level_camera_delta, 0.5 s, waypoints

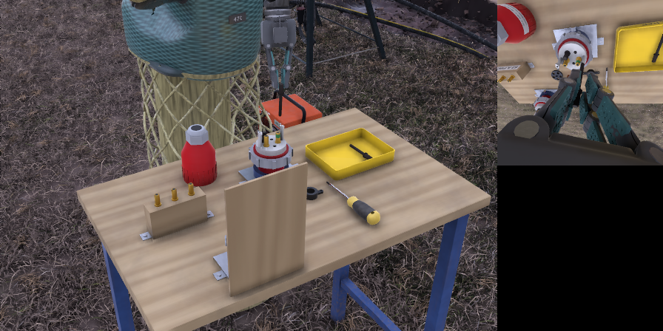R 65 656 1398, 3 94 -35, 100 0 8, 11. Base. Camera 913, -1 54 84, 100 2 0

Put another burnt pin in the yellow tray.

R620570487569470515496 B500500500
